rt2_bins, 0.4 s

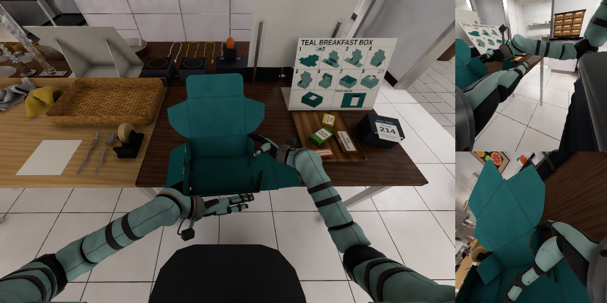R 507 -72 859, -2 100 -9, 93 -2 -37, 81, tips 13 -31 89, 18 110 89, 4 110 91. L 250 -23 828, -42 -57 -71, -70 70 -14, 25, tips 47 -87 62, 23 -121 81, 4 -129 86. Base. Head 0 47. Camera 139 0 1350, 57 0 -82, 0 -100 0

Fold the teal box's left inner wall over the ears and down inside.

0 121 134 125 128 126 140 0 128 128 128 128 128 128 128 128 128 130 128 128 128 128 130 176 128 128 128 128 128 128 128 128 128 128 128 128 128 128
